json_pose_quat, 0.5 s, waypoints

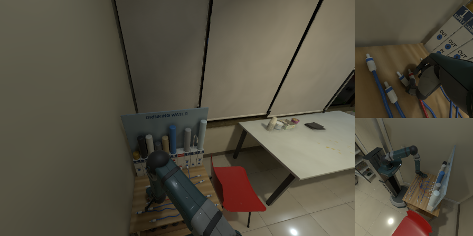R 469 272 805, -3 7 -100, 90 43 0, 7, tips 18 32 105, 18 64 108, 6 43 75. Camera 27 156 1775, 83 -16 -54, -19 -98 0
{"arm": {"position": [0.469, 0.272, 0.805], "rotation": [0.033, -0.534, -0.845, -0.021], "gripper": 0.007, "thumb": [0.018, 0.032, 0.105], "index": [0.018, 0.064, 0.108], "middle": [0.006, 0.043, 0.075]}}

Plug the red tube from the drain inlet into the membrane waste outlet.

{"arm": {"position": [0.481, 0.267, 0.802], "rotation": [0.056, -0.578, -0.813, -0.044], "gripper": 0.009, "thumb": [0.018, 0.029, 0.107], "index": [0.017, 0.064, 0.108], "middle": [0.006, 0.044, 0.075]}}
